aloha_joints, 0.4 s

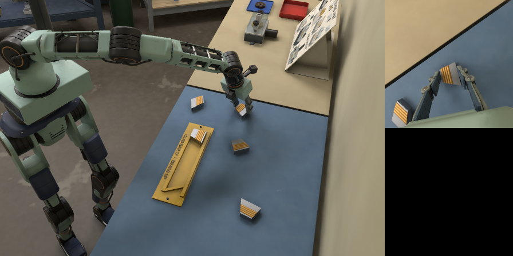R joints -23 75 44 57 -33 44 -39, 515 548 895, -1 40 -92, 100 4 1, 49. Torso joints 436. Camera 1077 -382 1852, -47 53 -71, 74 67 1
[-0.394, 1.304, 0.774, 0.990, -0.567, 0.776, -0.677, 0.36, 0.436]

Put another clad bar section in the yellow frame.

[-0.385, 1.255, 0.777, 1.030, -0.578, 0.783, -0.627, 0.28, 0.437]
